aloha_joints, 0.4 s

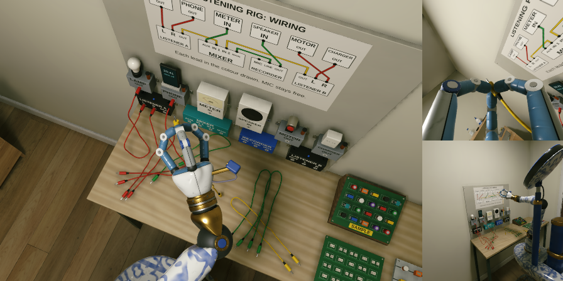R joints 21 -22 1 117 117 66 73, 454 79 626, 69 62 37, 28 24 -93, 8, tips 0 -11 132, 11 5 131, -12 5 132. Torso joints 461. Base. Camera 199 -93 1282, 35 13 -93, 38 -92 1
[0.368, -0.381, 0.020, 2.043, 2.036, 1.160, 1.283, 0.06, 0.000, -0.011, 0.132, 0.011, 0.005, 0.131, -0.012, 0.005, 0.132, 0.461, 0.000, 0.000, 0.000]

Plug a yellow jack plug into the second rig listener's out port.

[0.394, -0.353, 0.019, 1.898, 1.989, 1.131, 1.408, 0.00, 0.000, -0.011, 0.132, -0.006, 0.001, 0.118, 0.005, 0.001, 0.119, 0.461, 0.000, 0.000, 0.000]
